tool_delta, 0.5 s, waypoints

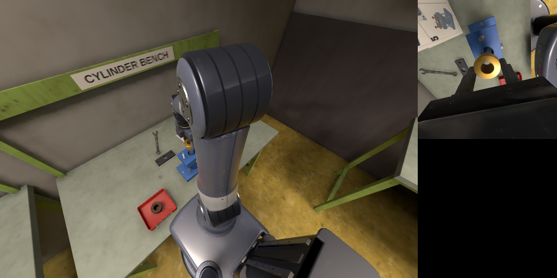R -92 528 400, 0 100 0, 67 0 -75, 52. Base. Camera 780, 0 78 62, 100 0 0

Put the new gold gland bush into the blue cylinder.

R500500535500500500490
